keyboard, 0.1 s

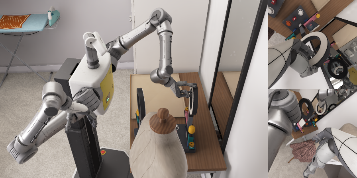R -280 945 844, -8 97 -21, 88 17 45, 104, tips 9 -10 133, 25 112 135, 7 113 135, -11 113 131. L 306 1056 1203, 100 0 -7, 0 -100 1, 25, tips 15 -29 134, 26 -71 135, 8 -71 135, -11 -46 60. Base. Camera 1515, -2 65 76, 100 4 0

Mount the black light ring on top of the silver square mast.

L> f1 x15
